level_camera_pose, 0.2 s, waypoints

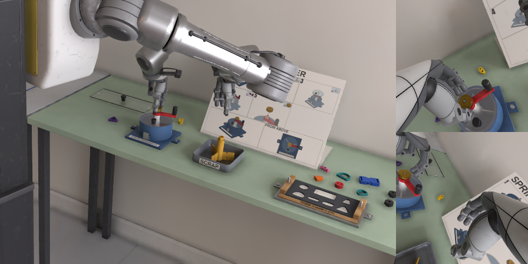R 166 788 1778, 0 100 0, -23 0 97, 50, tips 13 17 134, 26 84 136, 7 83 135, -11 44 71. L -43 821 1810, 0 100 0, -12 0 -99, 36, tips 14 -25 134, 26 -76 135, 7 -77 135, -11 -44 71. Base. Camera 930, 5 45 89, 99 -11 0
R542697695500600500477500597050t500500500i500500500m500500500r500500500 L489705702500600500488500401036t500500500i500500500m500500500r500500500 B500500500

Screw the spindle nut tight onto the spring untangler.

L489706702500600500488500401027t501495500i500504500m500505500r500500499
